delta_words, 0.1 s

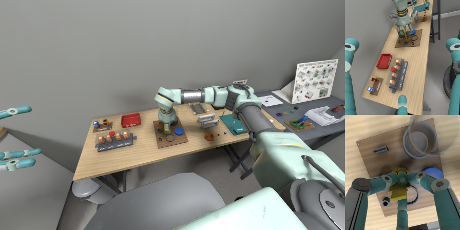R -26 505 450, 0 96 27, 85 14 -50, 27, tips 0 -17 146, 15 9 147, -26 15 147. L -372 257 167, 70 42 58, 67 -9 -74, 142, tips 0 82 147, 71 -41 147, -71 -41 147. Base. Camera 580, 0 70 72, 100 0 0

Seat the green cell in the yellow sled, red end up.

R right 0 open 15t500486500i509505500m500500501 L right 0 tipaway 0 B500500500
